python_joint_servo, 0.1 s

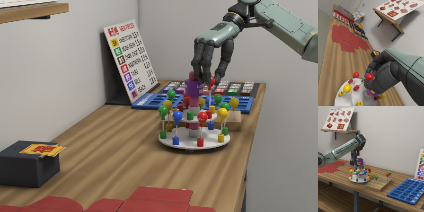R joints 27 19 98 50 -102 -64, 599 -78 1049, 13 17 -98, 56 80 22, 21, tips 20 36 149, 31 75 149, 8 76 150, -14 51 67. Torso joints 777. Base. Camera 317 1330 1324, 28 -93 -24, -96 -29 -2
arm.servo_j([0.479, 0.339, 1.719, 0.878, -1.781, -1.122])
arm.gripper.move(0.021)
arm.move_thumb(0.020, 0.036, 0.149)
arm.move_index(0.031, 0.075, 0.149)
arm.move_middle(0.008, 0.076, 0.150)
arm.move_ring(-0.014, 0.051, 0.067)
torso.move(0.777)
base.move(0.000, 0.000, 0.000)

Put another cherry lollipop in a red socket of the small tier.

arm.servo_j([0.470, 0.327, 1.708, 0.862, -1.756, -1.148])
arm.gripper.move(0.006)
arm.move_thumb(0.020, 0.044, 0.147)
arm.move_index(0.030, 0.072, 0.148)
arm.move_middle(0.008, 0.072, 0.148)
